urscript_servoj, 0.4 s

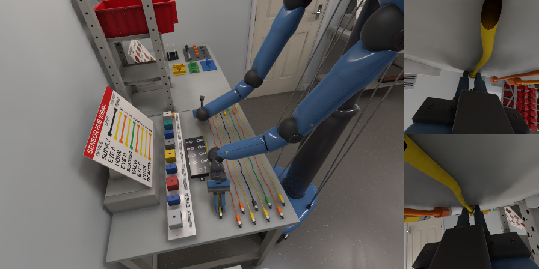R joints -7 18 50 -55 -84 -68, 502 -350 18, -2 -82 -57, 100 -2 0, 16. L joints -12 18 51 -56 -82 -70, 521 305 18, 11 81 -57, -99 13 0, 16. Torso joints 817. Base. Camera 598 640 814, -7 -70 -71, -98 17 -7
servoj([-0.1135, 0.3170, 0.8769, -0.9563, -1.4642, -1.1861]) # right
rq_move(212) # right
servoj([-0.2178, 0.3068, 0.8915, -0.9716, -1.4278, -1.2164]) # left
rq_move(211) # left
set_torso([0.817])
set_base([0.000, 0.000, 0.0000])

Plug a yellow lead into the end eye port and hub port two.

servoj([-0.1132, 0.2976, 0.9371, -0.9526, -1.4882, -1.2203]) # right
rq_move(255) # right
servoj([-0.2196, 0.2882, 0.9469, -0.9676, -1.4489, -1.2449]) # left
rq_move(255) # left
set_base([0.000, 0.000, -0.0002])
